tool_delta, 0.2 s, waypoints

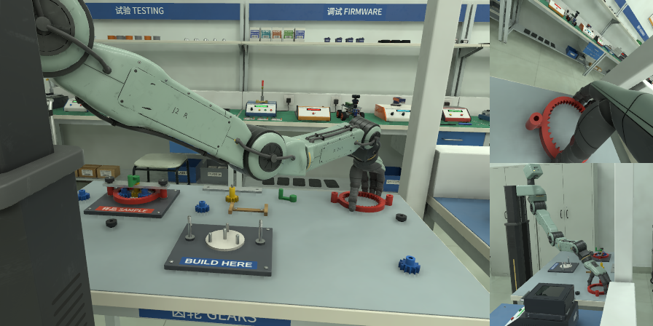R 360 400 979, 1 100 1, 58 -2 82, 115, tips 20 -18 144, 27 131 146, 5 131 147, -16 125 145. Base. Camera 415, 0 29 96, 100 -2 0

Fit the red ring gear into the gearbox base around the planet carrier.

R500500501500500500499t500513503i500489503m500493501r500497501
